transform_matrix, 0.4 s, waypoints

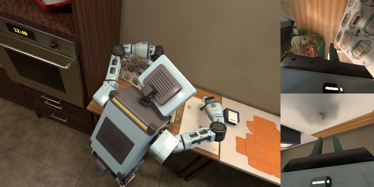R 747 -268 965, 68 7 -73, -12 99 -2, 32. L 457 236 1114, -31 5 -95, 94 16 -30, 15. Base. Camera -431 -294 2081, 54 34 -77, 67 -73 15
right matrix: -0.723 -0.122 0.680 0.747 -0.104 0.992 0.068 -0.268 -0.683 -0.021 -0.730 0.965; gripper: 0.032
left matrix: -0.139 0.941 -0.310 0.457 0.985 0.163 0.052 0.236 0.100 -0.298 -0.949 1.114; gripper: 0.015
base: 0.000 0.000 0.000

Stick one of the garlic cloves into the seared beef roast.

right matrix: -0.715 -0.108 0.691 0.753 -0.079 0.994 0.073 -0.271 -0.695 -0.002 -0.719 0.963
left matrix: -0.139 0.940 -0.310 0.457 0.985 0.163 0.052 0.236 0.100 -0.298 -0.949 1.114
base: 0.000 -0.001 0.001
